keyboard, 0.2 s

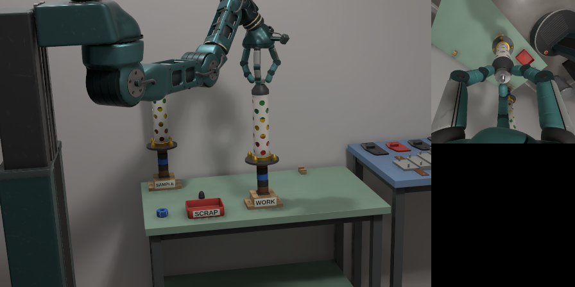R 116 327 1909, 0 100 0, -94 0 -35, 36, tips 0 -27 153, 23 13 152, -23 13 152. Base. Camera 721, -1 26 96, 100 4 0

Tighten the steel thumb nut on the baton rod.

> w1 q15 x9 index 0 1 -1 middle 0 0 -1
